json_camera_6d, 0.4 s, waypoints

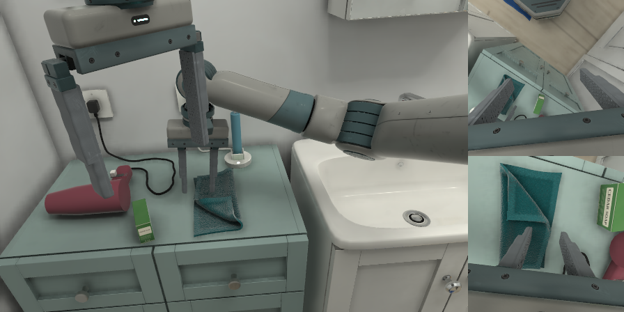R -85 72 760, -5 86 51, -99 2 -13, 54. L -92 1 376, 6 86 51, -67 41 -62, 128. Camera 500, -6 -86 -51
{"right": {"position": [-0.085, 0.072, 0.760], "rotation": [0.124, 0.507, -0.853, -0.991, 0.020, -0.132], "gripper": 0.054}, "left": {"position": [-0.092, 0.001, 0.376], "rotation": [0.741, 0.304, -0.599, -0.669, 0.415, -0.617], "gripper": 0.128}}

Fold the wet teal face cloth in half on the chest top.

{"right": {"position": [-0.083, 0.047, 0.726], "rotation": [0.400, 0.474, -0.784, -0.916, 0.186, -0.354], "gripper": 0.054}, "left": {"position": [-0.092, 0.001, 0.376], "rotation": [0.741, 0.305, -0.598, -0.669, 0.416, -0.616], "gripper": 0.128}}
